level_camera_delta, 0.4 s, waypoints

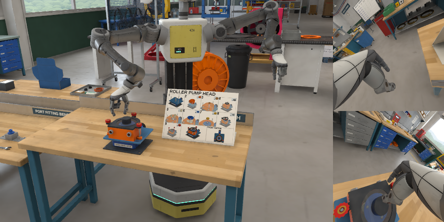R -266 577 1509, 0 100 0, -94 0 -35, 25, tips 14 22 134, 16 80 135, 7 47 80, -11 44 71. L 656 478 1770, -1 100 0, -18 0 98, 24, tips 14 -23 134, 16 -79 135, 7 -47 80, -11 -44 72. Base. Camera 1638, -1 35 93, 100 2 0

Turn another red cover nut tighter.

R557504480501450500499t500500500i500500500m500500500r500500500 L500500500500500500499t500500501i500500499m500500501r500500500
